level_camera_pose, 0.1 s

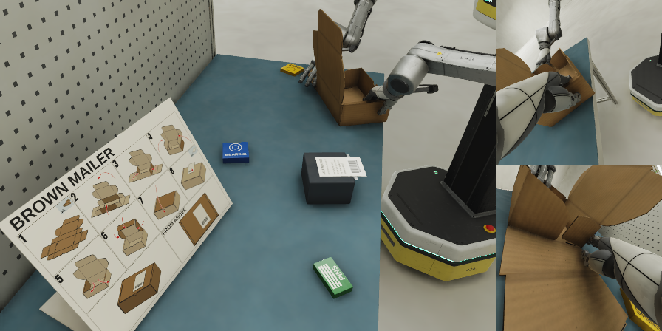R 269 716 1343, -17 93 -32, -46 -36 -81, 42, tips 29 99 106, 28 150 110, 6 163 113, -24 154 108. L 409 654 1016, -1 100 0, 9 0 -100, 10, tips 25 -82 120, 29 -109 131, 5 -108 141, -19 -105 134. Base. Camera 1540, 0 63 77, 100 0 0
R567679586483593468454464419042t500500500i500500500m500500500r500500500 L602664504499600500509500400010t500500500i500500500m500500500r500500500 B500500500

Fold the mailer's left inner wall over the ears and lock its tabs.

R568680586484594470455466417063t494478518i512502497 L603666504500600497509497400000t503489491i500510502m501508501r501506501
